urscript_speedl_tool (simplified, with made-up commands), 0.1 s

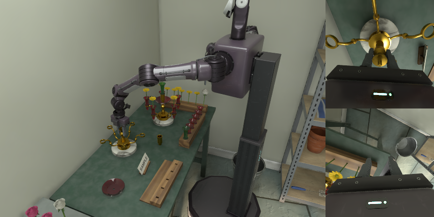R 348 793 1731, 0 100 0, 100 0 9, 44. L -274 855 1169, 0 100 0, 83 0 -56, 32. Base. Camera 984, -1 51 86, 100 3 0

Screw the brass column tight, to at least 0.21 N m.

right: speedl(in_tool([0.000, 0.000, 0.000, 0.00, 0.00, 0.00]), a=5)
right: rq_move(153)
left: speedl(in_tool([0.000, 0.000, 0.000, 0.00, 0.00, 0.00]), a=5)
left: rq_move(154)
set_base([0.000, 0.000, 0.00])
